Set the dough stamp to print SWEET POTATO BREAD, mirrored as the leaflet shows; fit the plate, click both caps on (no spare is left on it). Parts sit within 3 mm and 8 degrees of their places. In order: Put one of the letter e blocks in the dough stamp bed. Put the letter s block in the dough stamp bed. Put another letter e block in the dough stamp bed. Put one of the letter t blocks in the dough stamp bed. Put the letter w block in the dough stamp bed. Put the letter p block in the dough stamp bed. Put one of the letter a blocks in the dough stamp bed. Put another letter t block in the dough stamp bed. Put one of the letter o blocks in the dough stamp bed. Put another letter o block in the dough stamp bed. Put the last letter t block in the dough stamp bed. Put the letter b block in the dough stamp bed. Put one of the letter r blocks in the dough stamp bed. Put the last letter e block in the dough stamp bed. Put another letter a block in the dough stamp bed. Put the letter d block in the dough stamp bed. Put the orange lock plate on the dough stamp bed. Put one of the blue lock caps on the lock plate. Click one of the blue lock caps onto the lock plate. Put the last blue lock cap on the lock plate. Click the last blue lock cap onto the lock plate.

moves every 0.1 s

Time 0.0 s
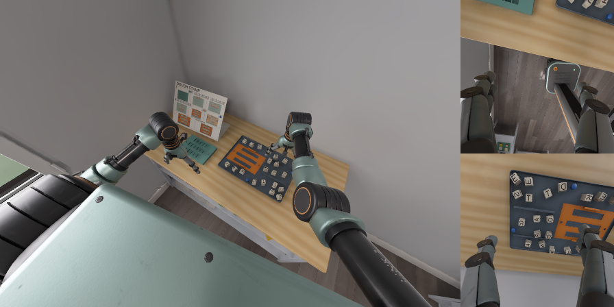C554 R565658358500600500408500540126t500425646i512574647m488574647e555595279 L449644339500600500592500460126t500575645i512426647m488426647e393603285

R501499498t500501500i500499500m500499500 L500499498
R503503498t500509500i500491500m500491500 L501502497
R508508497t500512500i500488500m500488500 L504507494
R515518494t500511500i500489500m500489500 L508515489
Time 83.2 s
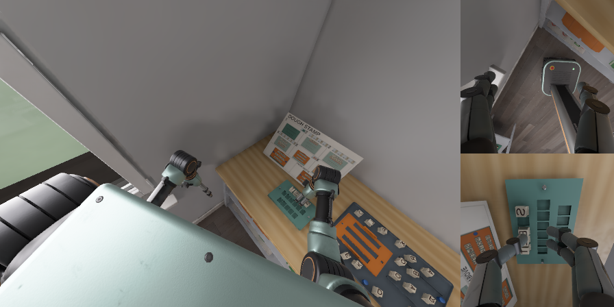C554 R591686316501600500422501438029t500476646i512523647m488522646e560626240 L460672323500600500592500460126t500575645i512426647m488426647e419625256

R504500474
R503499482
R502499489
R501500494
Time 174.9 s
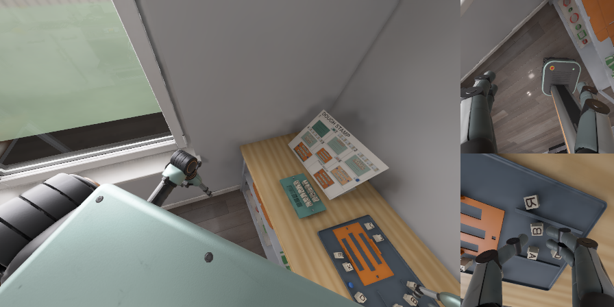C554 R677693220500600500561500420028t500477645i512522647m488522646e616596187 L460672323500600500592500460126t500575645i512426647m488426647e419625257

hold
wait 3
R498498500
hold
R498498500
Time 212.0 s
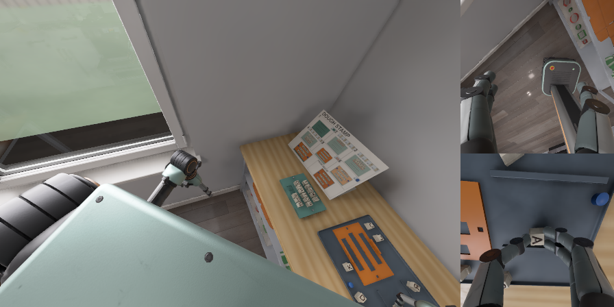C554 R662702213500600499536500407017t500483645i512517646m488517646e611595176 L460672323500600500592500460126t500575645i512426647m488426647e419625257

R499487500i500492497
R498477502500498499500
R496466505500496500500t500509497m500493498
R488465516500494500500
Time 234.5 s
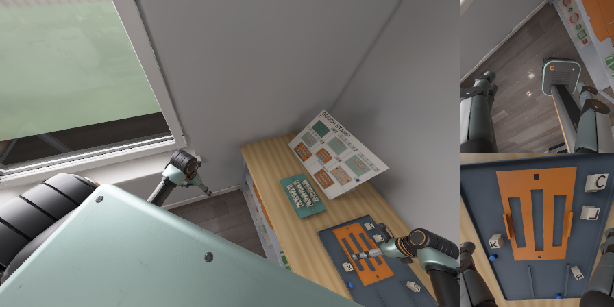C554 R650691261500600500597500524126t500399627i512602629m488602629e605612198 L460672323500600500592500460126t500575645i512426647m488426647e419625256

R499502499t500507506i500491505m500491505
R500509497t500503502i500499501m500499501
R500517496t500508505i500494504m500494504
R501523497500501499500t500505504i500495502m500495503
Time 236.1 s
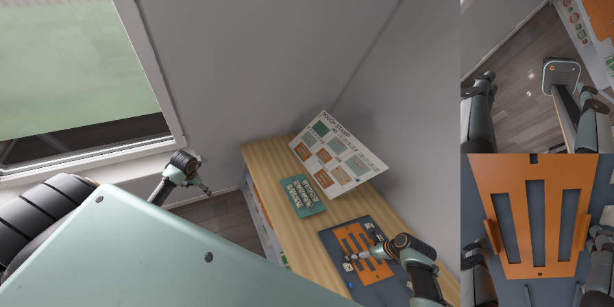C554 R651706260501600500597499523126t500414639i512585640m488584640e601616205 L460672323500600500592500460126t500575645i512426647m488426647e419625256

Rt500505503i500495503m500496503
Rt500505503i500495503m500495503
Rt500500499i500499500m500499500
Rt500506503i500494503m500495502
Rt500516506i500487505m500488505
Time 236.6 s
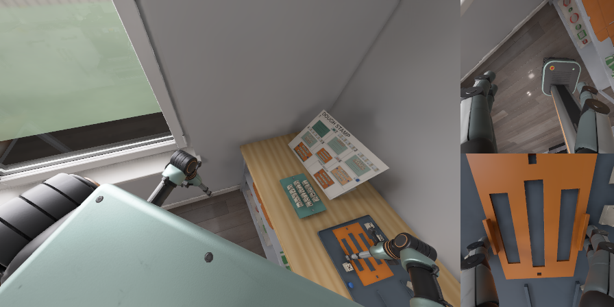C554 R651706260501600500597499523126t500418641i512581642m488581642e601616205 L460672323500600500592500460126t500575645i512426647m488426647e419625256

Rt500527509i500479507m500480507
Rt500527508i500478507m500480507
R500495499m500480507
R500488499t500525508i500479507
R498475501t500523508i500480507m500481507
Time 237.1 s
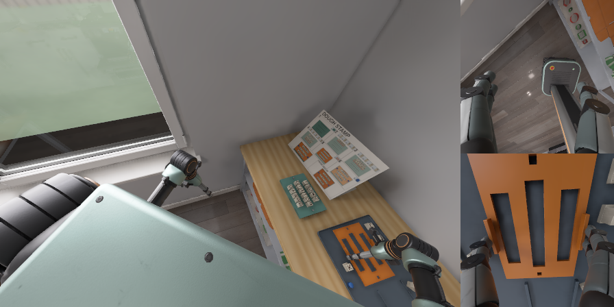C554 R651703259501600500597499523126t500420642i512580643m488580643e602615204 L460672323500600500592500460126t500575645i512426647m488426647e419625256

R495462503t500521507i500482506m500483506
R487459511t500518506i500485505m500487505
R474466522t500514506i500489505m500490504
R463479531500499501500t500512505i500490504m500492503
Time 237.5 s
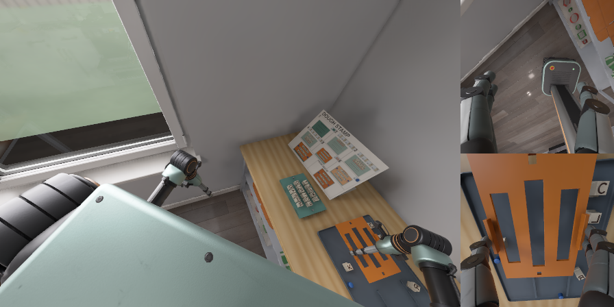C554 R645689265501600500597499523126t500419642i512580643m488580643e603613199 L460672323500600500592500460126t500575645i512426647m488426647e419625257

R458489537t500511504i500491504
R458495538500499500500t500510504i500492503m500493503
R460497539500499500500
R461498541t500512505i500491504
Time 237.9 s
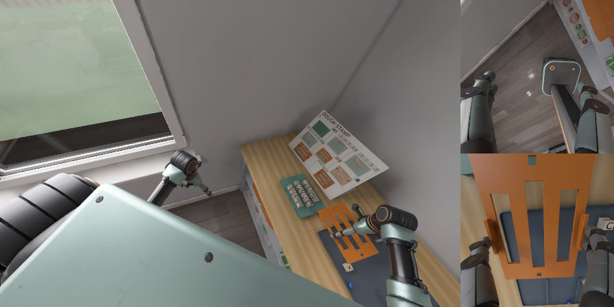C554 R631686278501600500597499524126t500419642i512580643m488580643e592622210 L460672323500600500592500460126t500575645i512426647m488426647e419625256

R464499542500499501500t500514505i500489504m500490504
R466499545
R469499547500498500500t500515506i500487505m500488505
R471499549t500516506i500486505m500487505
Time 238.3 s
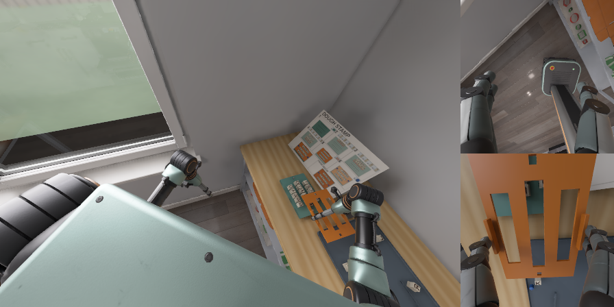C554 R615686300500600500597500526126t500419642i512580643m488580643e580625228 L460672323500600500592500460126t500575645i512426647m488426647e419625256

R474499549t500518507i500484506m500486506
R477501545i500485506m500486505
R480505540501499500500m500487505
R484509533t500516506i500487505m500488504
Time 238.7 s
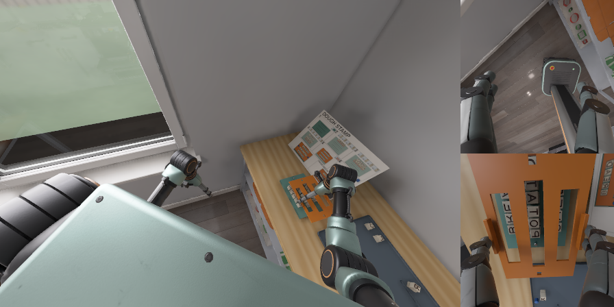C554 R606687317500600500596500527126t500419642i512580643m488580643e573621247 L460672323500600500592500460126t500575645i512426647m488426647e419625256

R488512524t500515506i500488505m500490504
R492513515t500513505i500489504m500491504
R497511506t500512505i500490504
R499507501m500492504
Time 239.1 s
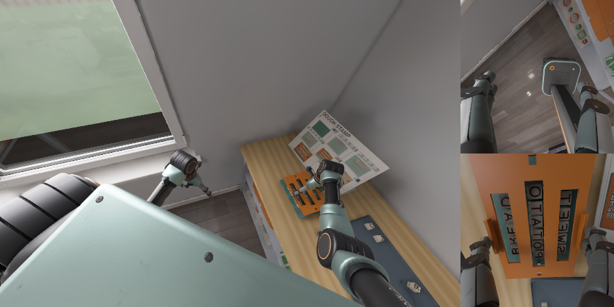C554 R602693327500600500596500528126t500419642i512580643m488580643e572616255 L460672323500600500592500460126t500575645i512426647m488426647e419625256

Rt500511504i500491503m500492503
Rt500510504i500492503
Rt500509504m500494502
R500499499t500511505i500491504m500492503
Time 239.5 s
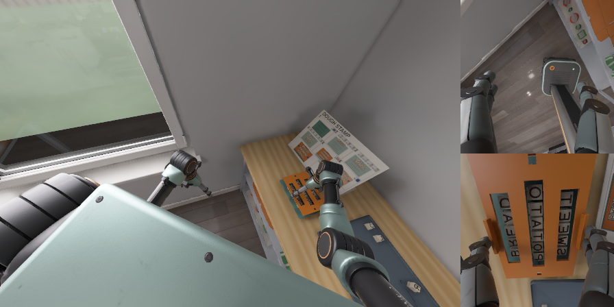C554 R601694327500600500596500528126t500419642i512580643m488580643e572616255 L460672323500600500592500460126t500575645i512426647m488426647e419625256

R500502499t500515506i500488505m500489504
R500506499500499499500t500516506
R500509498499499498500t500515506
R499510498m500490504
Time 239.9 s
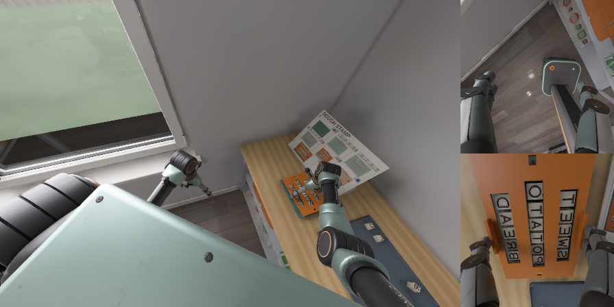C554 R601697327501600500596499528126t500419642i512580643m488580643e572616256 L460672323500600500592500460126t500575645i512426647m488426647e419625256

R500509499
R500508499t500514505i500489504m500491504
R500505499
R500503499
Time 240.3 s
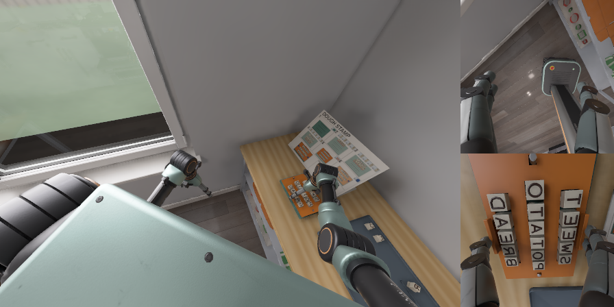C554 R601701327502600499596499528126t500419642i512580643m488580643e573614258 L460672323500600500592500460126t500575645i512426647m488426647e419625256

R500501499t500512505i500490504
Rt500514506i500489505m500490504
Rt500515506i500488505m500489504
hold
Rt500514505i500489504m500491504
R500500499t500507503i500495502m500495502
Rt500500501i500501500m500501500
Rt500499499i500502499m500501499
Rt500498498i500503498m500503498
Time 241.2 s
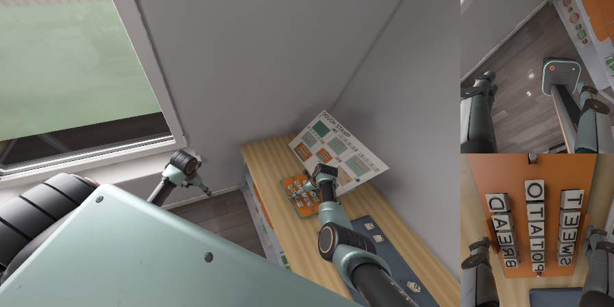C554 R602701327501600499596499528126t500417641i512582642m488582642e573614258 L460672323500600500592500460126t500575645i512426647m488426647e419625256

Rt500497497i500503497m500504497
Rt500495496i500505496m500505496
Rt500496498m500503498
Ri500502499m500502499
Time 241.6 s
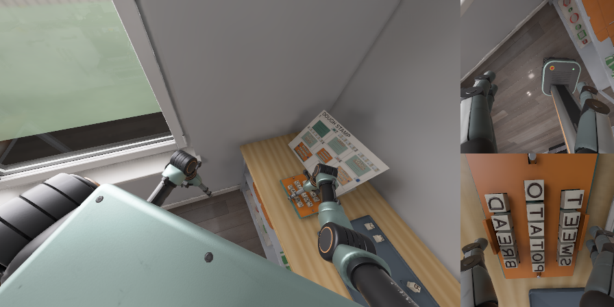C554 R601701327502600499596499528126t500412637i512586639m488586639e573614258 L460672323500600500592500460126t500575645i512426647m488426647e419625256

R500495499
R500488499
R500482499
R499478498
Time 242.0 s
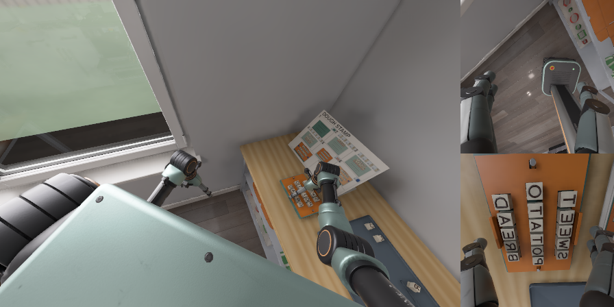C554 R601696327502600500596498528126t500412638i512586639m488587639e572616256 L460672323500600500592500460126t500575645i512426647m488426647e419625256

R500479499
R500484499
R500491499
hold
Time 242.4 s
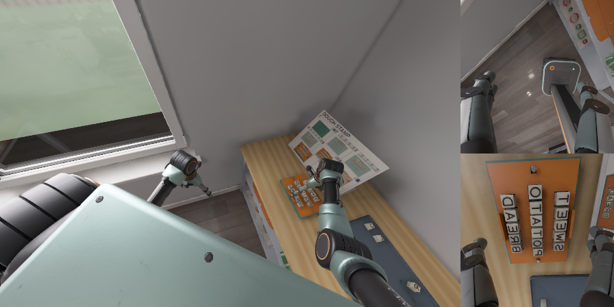C554 R601691327502600500596498528126t500412638i512586639m488587639e571617255 L460672323500600500592500460126t500575645i512426647m488426647e419625256

hold
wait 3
R501499498
hold
hold
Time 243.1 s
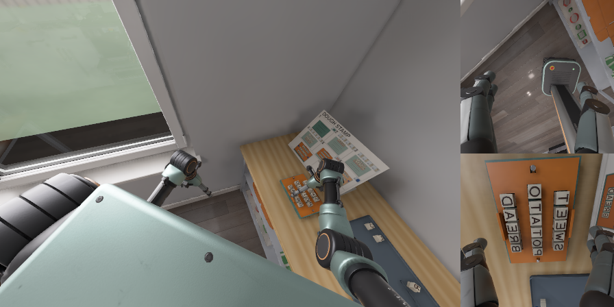C554 R602691327502600499596499528126t500412638i512586639m488587639e571617254 L460672323500600500592500460126t500575645i512426647m488426647e419625256

hold
R501494495500499500500t500510507i500491506m500491506
R502489489500497500500t500514508i500488508m500487508
R505488476500493500500t500515507i500487507m500487507
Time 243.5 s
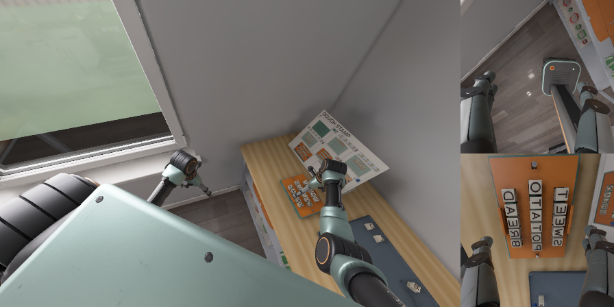C554 R602688324502600500595498531126t500422644i512579645m488578644e571618252 L460672323500600500592500460126t500575645i512426647m488426647e419625256

R508490463500490500500t500513503i500486504m500486504
R512494453500487500500t500507501i500485501m500487501
R513497449500485501500i500489500m500488500
R513499449500483501500i500490499m500489499
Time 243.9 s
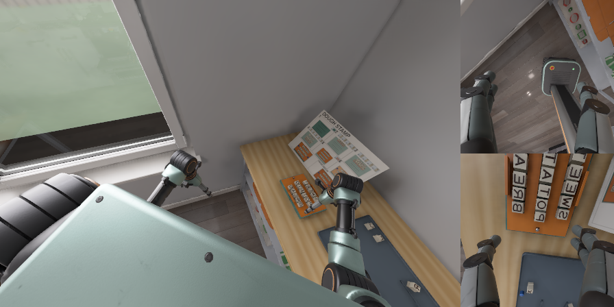C554 R607686305501600500587499549114t500431646i512562647m488562647e572626235 L460672323500600500592500460126t500575645i512426647m488426647e419625256

R513500448500481500500t500503500i500490500m500489500
R513500449500481500500t500509500i500489500m500488500
R513500449499480501500t500511500i500488500m500488500
R513500448499479501500t500511500i500489500m500488500
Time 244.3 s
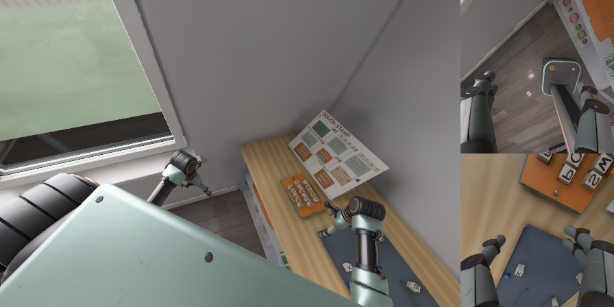C554 R612686283501600500569499573091t500440646i512549647m488548647e579627213 L460672323500600500592500460126t500575645i512426647m488426647e419625256

R512499450500480500500t500509499i500489500m500488500
R512499449500480500500t500508499i500488500m500488500
R513500449499480501500t500509500i500488500m500488500
R513500450499480501500t500510500i500488500m500488500
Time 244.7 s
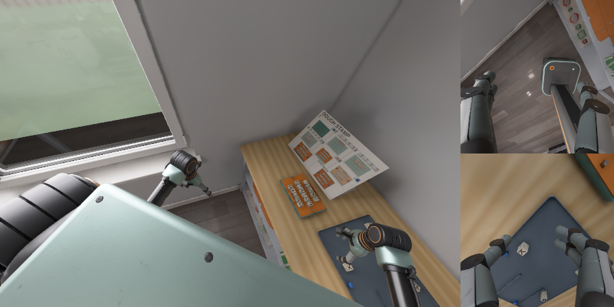C554 R617686262501600500544500590068t500451646i512536647m488535647e589620191 L460672323500600500592500460126t500575645i512426647m488426647e419625257

R513499449500481500500t500511500i500488500m500488500
R512500450500483500500t500510500i500488500m500488500
R511501451500484501500t500511500i500488500m500489500
R510504456500486501500t500512500i500494500m500495500
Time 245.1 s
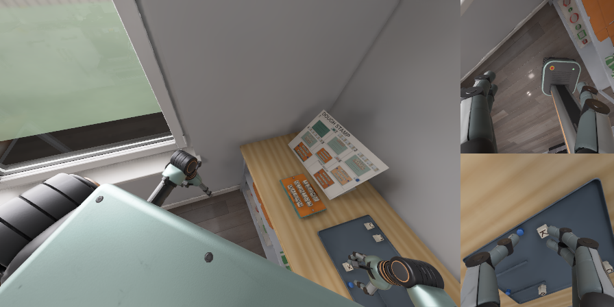C554 R622687242500600500521500598041t500463646i512522647m488521647e603600172 L460672324500600500592500460126t500575645i512426647m488426647e419625257

R508508464500489500500t500512500i500495500m500496500
R506512473500492500500t500512500
R504514483500494500500t500502499i500497499m500497499
R502512491500496500500t500510497i500491497m500491497
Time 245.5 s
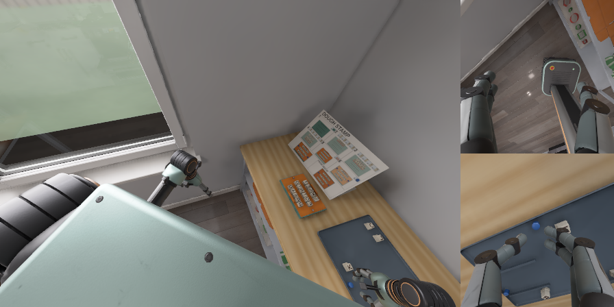C554 R625692232500600500509500600028t500474645i512519647m488518646e607591167 L460672323500600500592500460126t500575645i512426647m488426647e419625257

R500509496t500504500i500499500m500499500
Rt500510498i500495499m500495499
R499501500t500500501i500504501m500504501
Rt500500501
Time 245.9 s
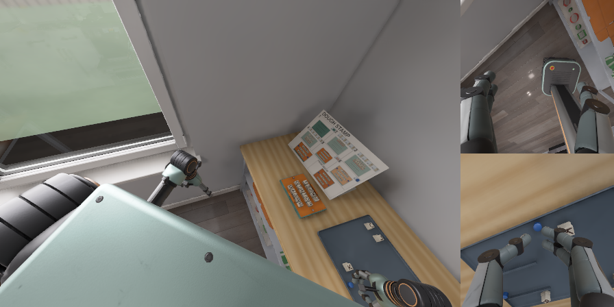C554 R625694232500600500509500600018t500481644i512516646m488516646e605594167 L460672323500600500592500460126t500575645i512426647m488426647e419625257

Rm500504501
R499500499
R499504499
R500509499
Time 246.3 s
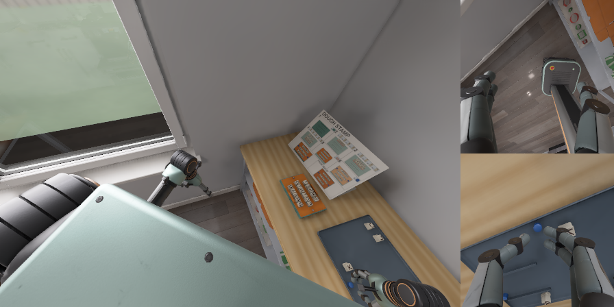C554 R625696231500600500509500600022t500480645i512518646m488518646e604595167 L460672323500600500592500460126t500575645i512426647m488426647e419625257

R500514499
R499517499500499500500
R499516500
R499513500
